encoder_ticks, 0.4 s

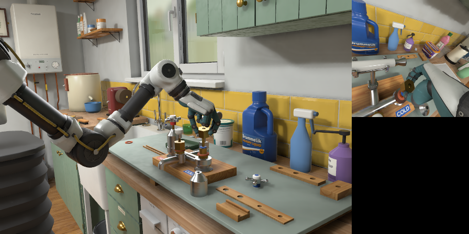R joints 37 -4 92 -26 -95 49, 585 -263 201, 19 14 -97, 60 -80 0, 28, tips 15 26 124, 24 68 125, 6 69 125, -10 42 56, -22 42 51. Torso joints 455. Base. Camera -80 -934 416, 63 76 -18, 77 -64 -4
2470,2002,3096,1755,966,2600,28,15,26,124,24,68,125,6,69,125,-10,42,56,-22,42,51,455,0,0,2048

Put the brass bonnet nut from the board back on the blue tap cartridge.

2517,1977,3008,1679,943,2557,13,20,46,119,22,56,122,5,59,122,-11,42,56,-21,41,51,455,0,0,2048
